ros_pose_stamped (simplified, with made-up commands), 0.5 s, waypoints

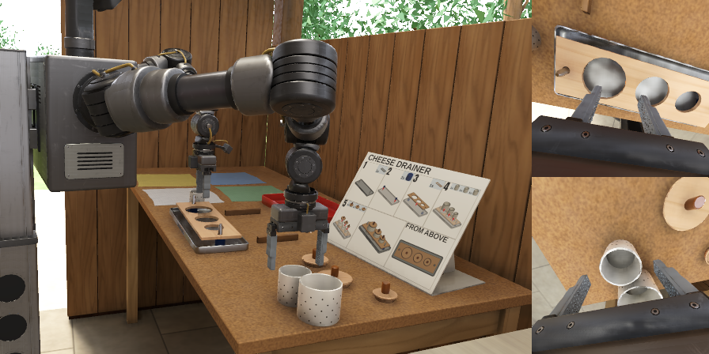R 403 -407 91, 0 0 -100, 99 -17 0, 100. L 437 163 110, 1 0 -100, -12 -99 0, 58. Base. Camera -161 -1194 458, 51 84 -19, 86 -51 6
right_pose: {position: {x: 0.4030, y: -0.4065, z: 0.0913}, orientation: {x: 0.764, y: 0.646, z: 0.000, w: 0.000}}
right_gripper: {position: 0.1002}
left_pose: {position: {x: 0.4367, y: 0.1631, z: 0.1097}, orientation: {x: -0.998, y: 0.062, z: -0.003, w: 0.000}}
left_gripper: {position: 0.0583}
base: {forward: 0.0000, left: 0.0000, turn_left: 0.000}

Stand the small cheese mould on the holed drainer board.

right_pose: {position: {x: 0.4032, y: -0.4058, z: 0.0781}, orientation: {x: 0.764, y: 0.646, z: -0.001, w: 0.000}}
right_gripper: {position: 0.0972}
left_pose: {position: {x: 0.4661, y: 0.2537, z: 0.1115}, orientation: {x: -0.999, y: -0.032, z: 0.000, w: -0.001}}
left_gripper: {position: 0.0683}
